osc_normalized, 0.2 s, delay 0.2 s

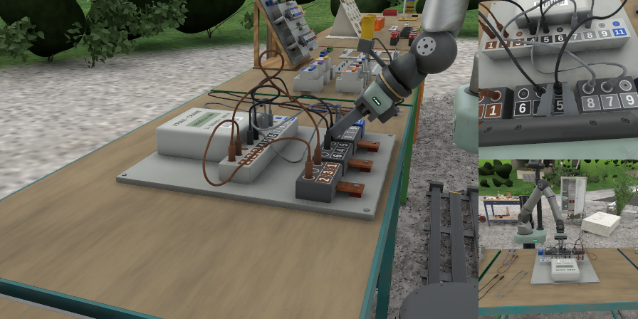R 359 360 877, 71 1 -70, 0 -100 -1, 11. Base. Camera 195 1307 1170, 34 -87 -35, -93 -36 -1

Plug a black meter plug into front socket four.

[0.000, 0.000, -0.037, 0.008, 0.010, -0.001, 1.00, 0.000, 0.000, 0.000]
